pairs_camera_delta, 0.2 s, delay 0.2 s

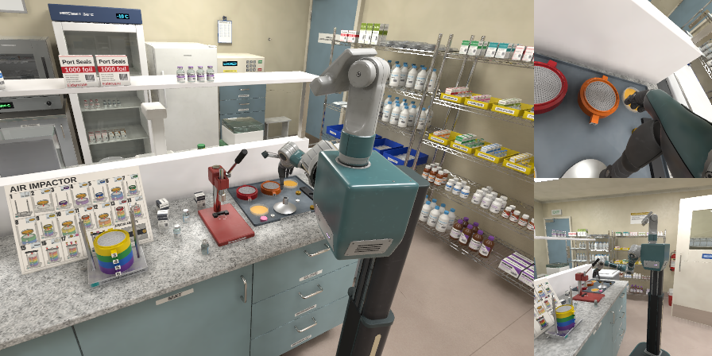R 71 18 1504, -5 90 43, 4 -43 90, 96, tips 15 -16 121, 21 110 122, 4 110 123, -12 111 119, -28 108 100. Base. Camera 789, 5 -89 -45

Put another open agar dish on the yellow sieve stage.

position x=+38 y=-37 z=+107 rotation rx=-0.1 ry=+13.8 rz=+6.5 thumb thumb_x=+1 thumb_y=+0 thumb_z=+0 index index_x=+0 index_y=+1 index_z=+0 middle middle_x=+0 middle_y=+0 middle_z=+0 ring ring_x=+0 ring_y=+0 ring_z=+0 little little_x=+0 little_y=+1 little_z=-1 | base forward=+0 left=+0 turn_left=+0.0
